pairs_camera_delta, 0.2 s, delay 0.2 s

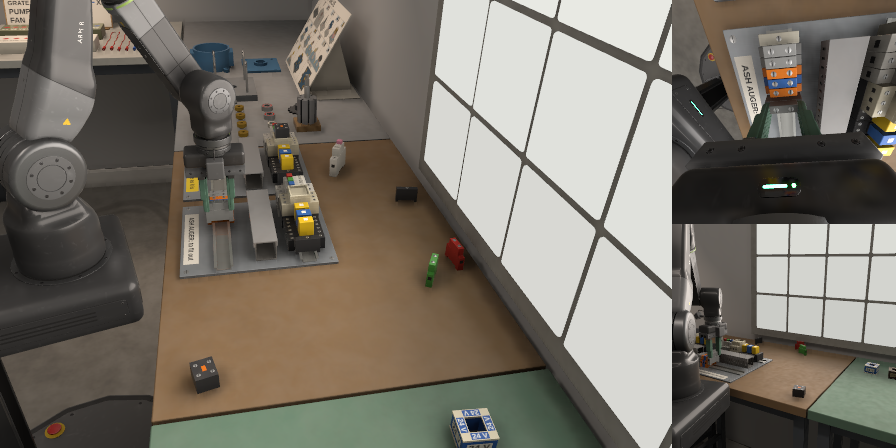R -233 -40 1123, -3 84 54, 98 -8 19, 37. Base. Camera 1494, 3 -84 -54

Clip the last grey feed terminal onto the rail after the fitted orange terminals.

position x=+0 y=+3 z=+4 grip=-10 | base forward=+0 left=+0 turn_left=+0.0
